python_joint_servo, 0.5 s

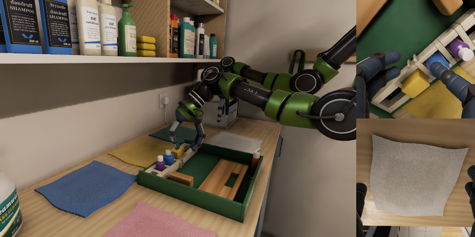R joints 13 29 74 41 -112 85, 620 -276 129, 0 0 -100, 9 -100 0, 126, tips 0 -75 146, 12 74 147, -12 74 147. L joints -20 23 80 -38 -79 -121, 641 94 106, 7 5 -100, 77 63 8, 38, tips 0 28 145, 12 -27 147, -12 -27 147. Torso joints 757. Base. Camera 371 696 386, 43 -86 -27, -89 -45 2
right.servo_j([0.226, 0.512, 1.298, 0.718, -1.956, 1.487])
right.gripper.move(0.126)
right.move_thumb(0.000, -0.075, 0.146)
right.move_index(0.012, 0.074, 0.147)
right.move_middle(-0.012, 0.074, 0.147)
left.servo_j([-0.357, 0.393, 1.397, -0.669, -1.374, -2.105])
left.gripper.move(0.038)
left.move_thumb(0.000, 0.028, 0.145)
left.move_index(0.012, -0.027, 0.147)
left.move_middle(-0.012, -0.027, 0.147)
torso.move(0.757)
base.move(0.000, 0.000, 0.000)

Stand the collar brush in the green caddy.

left.servo_j([-0.340, 0.389, 1.376, -0.824, -1.593, -1.829])
left.move_middle(-0.012, -0.028, 0.146)
